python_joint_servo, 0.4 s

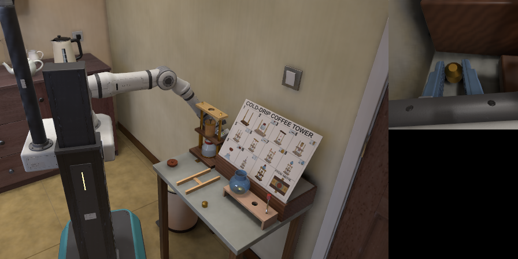R joints 79 84 61 -87 54 -42, 16 -738 24, -74 -45 -50, -52 86 0, 24. Torso joints 537. Base. Camera -1246 -140 929, 83 -25 -49, -27 -96 3
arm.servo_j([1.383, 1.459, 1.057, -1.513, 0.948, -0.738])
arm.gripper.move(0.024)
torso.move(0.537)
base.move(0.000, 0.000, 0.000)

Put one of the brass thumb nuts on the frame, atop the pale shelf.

arm.servo_j([1.330, 1.404, 1.138, -1.483, 0.980, -0.702])
arm.gripper.move(0.016)
